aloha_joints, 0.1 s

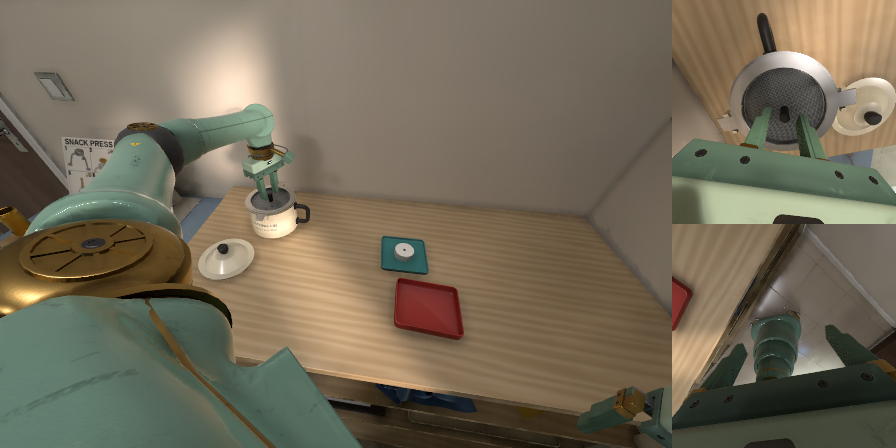R joints 104 41 -103 122 -117 96 -130, 383 -152 189, 0 0 -100, 0 -100 0, 110. L joints 75 78 -80 56 121 -97 -71, 389 677 128, -2 0 -100, -98 -21 2, 36. Torso joints 383. Base. Head 48 42. Camera 108 63 577, 50 55 -67, 74 -67 0
[1.316, 1.358, -1.403, 0.973, 2.113, -1.691, -1.234, 0.32, 1.811, 0.721, -1.800, 2.127, -2.048, 1.681, -2.261, 1.00, 0.383, 0.000, 0.000, 0.000, 0.836, 0.731]

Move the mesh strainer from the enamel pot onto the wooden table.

[1.285, 1.349, -1.406, 0.963, 2.106, -1.644, -1.257, 0.32, 1.811, 0.721, -1.800, 2.126, -2.048, 1.681, -2.261, 1.00, 0.383, 0.000, 0.000, 0.000, 0.834, 0.732]
